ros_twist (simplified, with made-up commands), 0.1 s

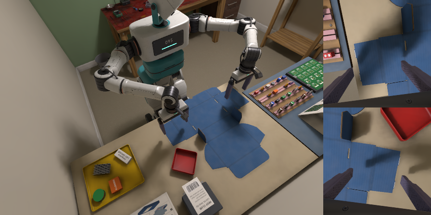R 521 -195 60, 0 4 -100, 1 -100 -4, 126. L 515 227 60, 0 -4 -100, 1 -100 4, 126. Base. Camera 906 -395 824, -56 21 -80, 47 87 -10

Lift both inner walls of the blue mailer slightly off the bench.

right_twist: {linear: {x: 0.006, y: -0.007, z: -0.142}, angular: {x: 0.00, y: 0.00, z: 0.00}}
right_gripper: {position: 0.126}
left_twist: {linear: {x: 0.008, y: -0.002, z: -0.132}, angular: {x: 0.00, y: 0.00, z: 0.00}}
left_gripper: {position: 0.126}
cmd_vel: {linear: {x: 0.000, y: 0.000}, angular: {z: 0.00}}
